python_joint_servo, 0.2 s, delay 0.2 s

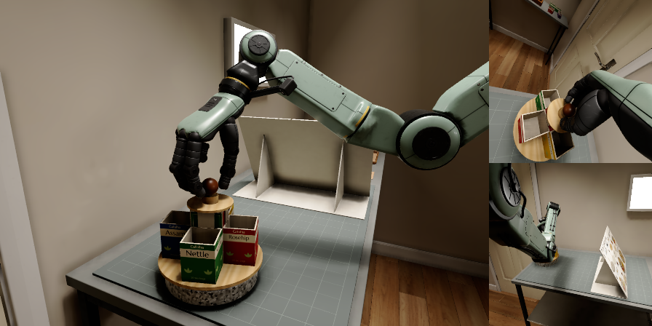R joints -37 41 81 27 -96 -41, 555 484 198, 1 0 -100, 5 100 0, 37, tips 20 28 149, 31 84 150, 8 84 150, -14 48 80. Torso joints 663. Base. Camera 123 780 375, 73 -64 -26, -66 -75 0
arm.servo_j([-0.639, 0.720, 1.415, 0.478, -1.671, -0.722])
arm.gripper.move(0.037)
arm.move_thumb(0.020, 0.028, 0.149)
arm.move_index(0.031, 0.084, 0.150)
arm.move_middle(0.008, 0.084, 0.150)
arm.move_ring(-0.014, 0.048, 0.080)
torso.move(0.663)
base.move(0.000, 0.000, 0.000)

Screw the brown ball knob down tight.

arm.servo_j([-0.610, 0.869, 1.122, 0.650, -1.789, -1.163])
arm.gripper.move(0.023)
arm.move_thumb(0.020, 0.036, 0.149)
arm.move_index(0.031, 0.077, 0.150)
arm.move_middle(0.008, 0.077, 0.150)
